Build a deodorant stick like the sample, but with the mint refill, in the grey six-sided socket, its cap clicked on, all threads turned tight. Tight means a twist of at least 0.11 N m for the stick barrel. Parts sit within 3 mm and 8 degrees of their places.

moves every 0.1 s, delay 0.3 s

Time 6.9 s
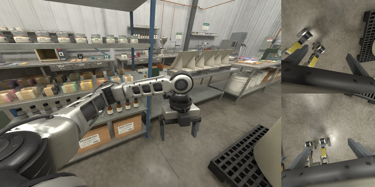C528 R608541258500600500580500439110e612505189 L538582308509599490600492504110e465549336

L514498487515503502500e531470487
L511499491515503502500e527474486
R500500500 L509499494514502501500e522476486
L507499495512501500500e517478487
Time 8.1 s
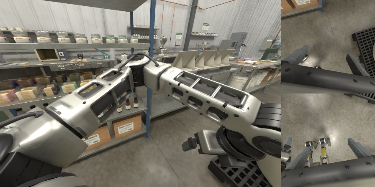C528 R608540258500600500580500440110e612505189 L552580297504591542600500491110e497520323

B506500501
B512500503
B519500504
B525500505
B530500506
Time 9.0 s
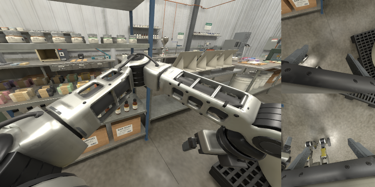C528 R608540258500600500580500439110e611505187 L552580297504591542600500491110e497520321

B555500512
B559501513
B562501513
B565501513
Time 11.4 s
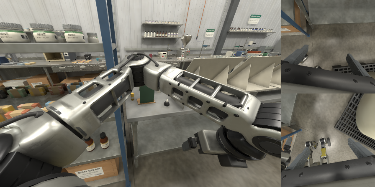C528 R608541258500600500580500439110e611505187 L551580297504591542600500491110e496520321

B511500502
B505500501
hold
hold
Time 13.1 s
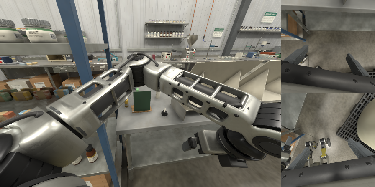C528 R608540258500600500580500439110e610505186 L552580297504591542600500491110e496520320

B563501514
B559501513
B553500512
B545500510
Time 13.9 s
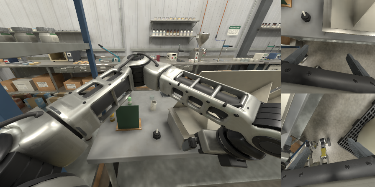C528 R608541258500600500580500440110e611505187 L551580297503591542600500491110e496520321

hold
hold
hold
hold
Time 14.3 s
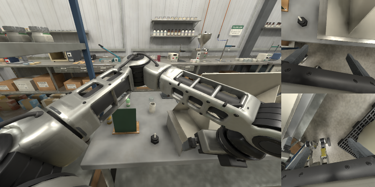C528 R608541258500600500580500439110e612505189 L552580297503591542600500491110e497520323

hold
L491501498500500500460
L480503497500500500460
L468504496500500500460
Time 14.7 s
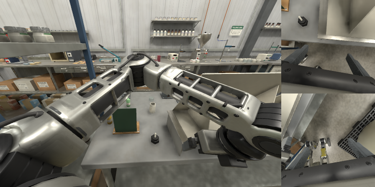C528 R608540258500600500580500439110e612505189 L552580297504591542600500491110e497520323

L459506497
L456507506
L457507517
L466507530
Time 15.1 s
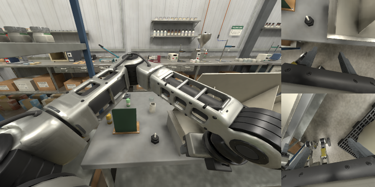C528 R608540258500600500580500439110e612505189 L541581295504591542600500491062e493520325

L476506541e450505513
L484506546e452505509
L489506547e456507506
L491510546e463510503
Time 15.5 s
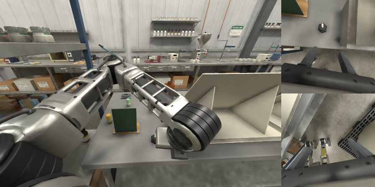C528 R608540258500600500580500439110e613505189 L525584305504591542600500491062e476522333

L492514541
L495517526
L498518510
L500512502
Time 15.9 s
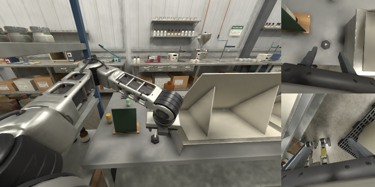C528 R608540258500600500580500439110e613505189 L519588325503591542600500491062e456525336

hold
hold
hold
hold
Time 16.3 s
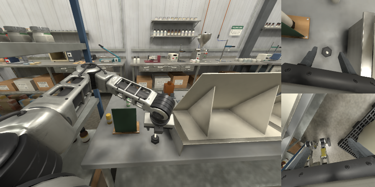C528 R608540258500600500580500439110e612505189 L518594330504591542600500491062e452530336

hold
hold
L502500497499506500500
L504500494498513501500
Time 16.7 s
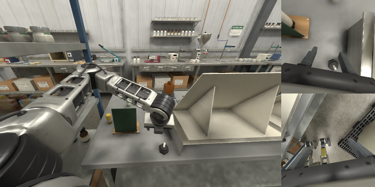C528 R608540258500600500580500439110e612505189 L518594330504591542600500491062e452530336

L505500492498515501500
L505500492498516501500
L505501493498516501500
L505501493498516501500e496496499
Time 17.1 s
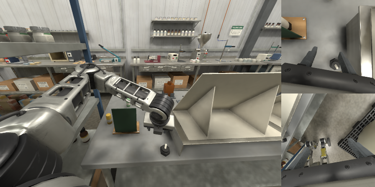C528 R608540258500600500580500439110e612505189 L520594328508592540598501479062e451530336

L505500492498516500500e494497499
L505499492499516500500
L505500493500515500500
L505500493500515499500
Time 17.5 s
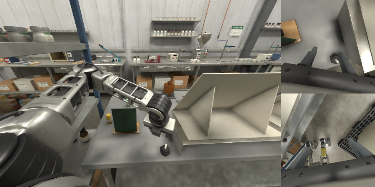C528 R608540258500600500580500439110e612505189 L522594325516593534590501455062e449529336

L505500493500516499500
L505500493500516499500
L505500493500516499500
L505500492501516499500
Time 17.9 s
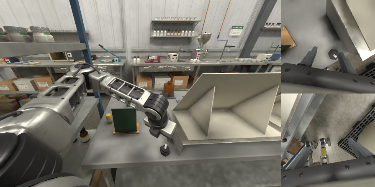C528 R608540258500600500580500439110e612505189 L524594321524593529576500435062e447530335

L504500492501515498500
L504500493501514498500e494498499
L503500496501509499500
hold
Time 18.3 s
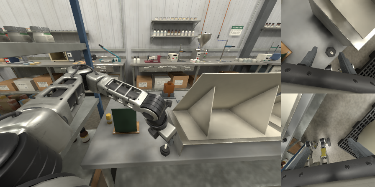C528 R608540258500600500580500439110e612505189 L526594318532592523558500419062e445531335

hold
hold
L501507498500500500500
L503517496
L503528496500501500500
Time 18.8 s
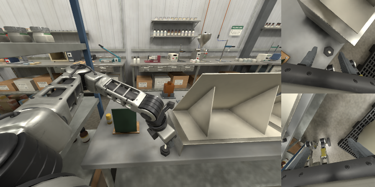C528 R608540258500600500580500439110e612505189 L527594317535591520549500413062e443530335

L502534497
L501529498
L500520499
L500510499
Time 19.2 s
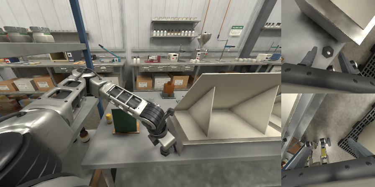C528 R608541258500600500580500439110e612505189 L528603315535591520548500412062e446534336

hold
hold
hold
L500500501500500500460
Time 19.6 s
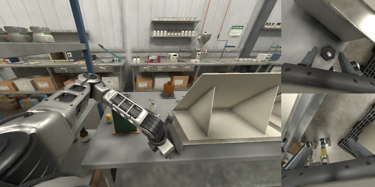C528 R608540258500600500580500439110e612505189 L529611315536591520548500412062e448539336

L500500501500500500460
L500500500500500500460
L500500500500500500490
L500495500500500500490
L500485500500500500490
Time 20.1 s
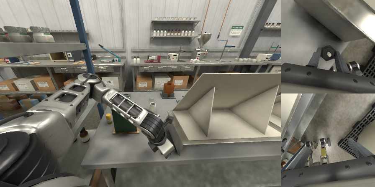C528 R608540258500600500580500439110e612505189 L529611315536591520548500412039e448539336

L499475501500497501500e498482500
L499466504499492501500
L498465512498487502500
L497471522497485502500
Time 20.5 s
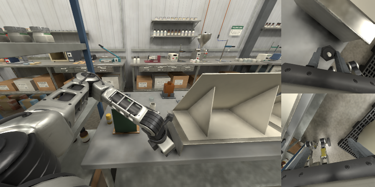C528 R608540258500600500580500439110e612505189 L528606315535591520549500413039e447538336

L496479532498484502500
L495487538499484502500
L496493540499484501500
L495497541499484501500
